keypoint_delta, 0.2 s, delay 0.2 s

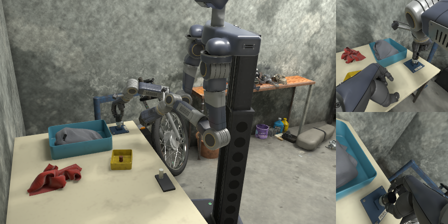R -275 727 1616, 0 100 0, -74 1 67, 27, tips 15 26 124, 25 68 125, 6 69 124, -10 43 56, -22 42 51. L -95 691 1457, -10 86 51, 98 0 20, 21, tips 14 -22 125, 15 -72 125, 6 -43 74, -10 -40 66, -21 -39 59. Base. Camera 1602, 1 39 92, 100 -3 0

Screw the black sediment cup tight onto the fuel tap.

R500500500464499500535499502t504526491i498487497m500488496r500499500l501499501 L500500500t500500500i500500500m500500500r500500500l500500500 B500500500
